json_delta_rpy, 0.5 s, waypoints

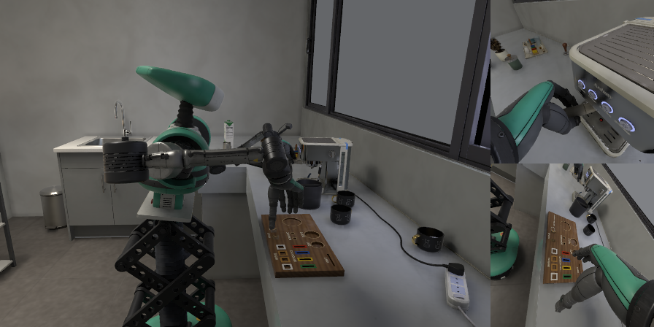R 330 -423 1042, 0 0 -100, 51 86 0, 96, tips 15 -12 123, 21 106 124, 4 106 125, -13 107 122, -28 104 102. L 567 366 994, 42 -25 -87, -47 -88 2, 16, tips 14 -30 124, 22 -61 126, 6 -62 125, -10 -43 56, -22 -42 51. Base. Camera 155 -1202 1395, 10 96 -25, 99 -10 1

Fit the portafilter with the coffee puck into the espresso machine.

{"right": {"position": {"x": -0.4, "y": 0.1, "z": 0.2}, "rotation": {"roll": -0.2, "pitch": -0.2, "yaw": 0.2}, "thumb": {"thumb_x": -0.1, "thumb_y": 0.1, "thumb_z": 0.0}, "index": {"index_x": 0.0, "index_y": -0.1, "index_z": 0.0}, "ring": {"ring_x": 0.0, "ring_y": -0.1, "ring_z": 0.0}}, "left": {"position": {"x": -11.4, "y": -26.1, "z": -2.2}, "rotation": {"roll": -0.2, "pitch": 0.2, "yaw": 16.5}, "grip": 0.02, "thumb": {"thumb_x": 6.2, "thumb_y": -30.9, "thumb_z": -12.9}, "index": {"index_x": -2.0, "index_y": 17.9, "index_z": -7.0}, "middle": {"middle_x": 0.0, "middle_y": 13.3, "middle_z": -6.5}, "ring": {"ring_x": -0.2, "ring_y": -0.3, "ring_z": -0.3}, "little": {"little_x": 0.2, "little_y": 0.0, "little_z": 0.2}}, "base": {"forward": 0.0, "left": 0.1, "turn_left": 0.0}}
